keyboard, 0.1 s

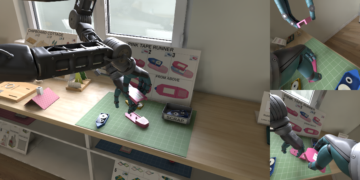R 4 389 686, -6 99 9, 76 -1 65, 45, tips 16 14 125, 21 74 125, 4 74 125, -12 73 121. L -41 522 773, -6 99 -9, -83 0 56, 56, tips 15 -11 124, 21 -82 126, 4 -82 125, -13 -83 121. Base. Camera 593, 1 48 88, 100 -2 0

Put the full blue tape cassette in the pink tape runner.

R> x15 L> a22 f1 s3 q5
